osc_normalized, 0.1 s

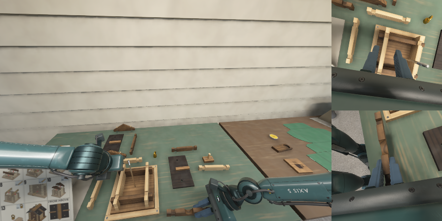R 281 -154 58, 6 71 -70, 100 -8 -1, 13. L 421 162 177, 48 0 -88, -1 -100 0, 32. Base. Head -7 30. Camera 119 -11 603, 86 -10 -49, -12 -99 0

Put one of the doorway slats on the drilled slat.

[0.039, 0.118, 0.096, -0.001, -0.001, 0.012, 1.00, 0.078, -0.003, 0.103, -0.001, -0.001, -0.007, 0.42, 0.000, 0.000, 0.000, 0.000, 0.000]
